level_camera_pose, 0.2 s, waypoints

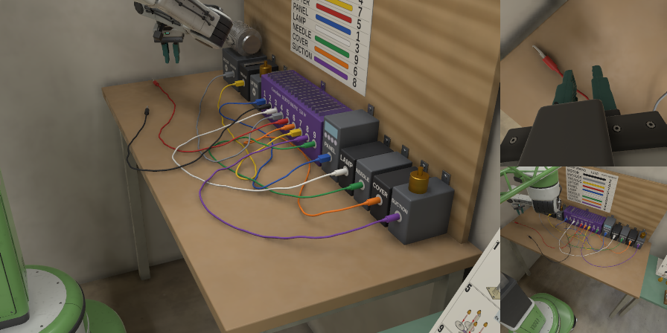R -276 611 1907, 2 98 21, 100 -1 -5, 24. Base. Camera 1553, -1 48 88, 100 2 0
R431653727502598521600499495024 B500500500

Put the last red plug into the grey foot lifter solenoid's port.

R425655728498598519599500512024 B501500500
